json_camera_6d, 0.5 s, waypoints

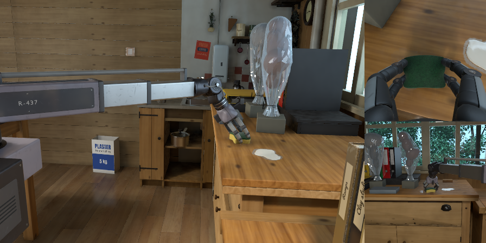R 243 56 1276, 54 79 30, 18 24 -95, 68, tips 18 -43 146, 18 41 146, -18 40 146, -18 -44 146. Camera 376, 2 -97 -23
{"arm": {"position": [0.243, 0.056, 1.276], "rotation": [0.822, -0.569, 0.013, 0.180, 0.238, -0.955], "gripper": 0.068, "thumb": [0.018, -0.043, 0.146], "index": [0.018, 0.041, 0.146], "middle": [-0.018, 0.040, 0.146], "ring": [-0.018, -0.044, 0.146]}}

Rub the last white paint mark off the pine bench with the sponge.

{"arm": {"position": [0.243, 0.051, 1.295], "rotation": [0.823, -0.568, 0.015, 0.178, 0.233, -0.956], "gripper": 0.067, "thumb": [0.019, -0.040, 0.147], "index": [0.018, 0.042, 0.147], "middle": [-0.018, 0.036, 0.146], "ring": [-0.018, -0.035, 0.146]}}
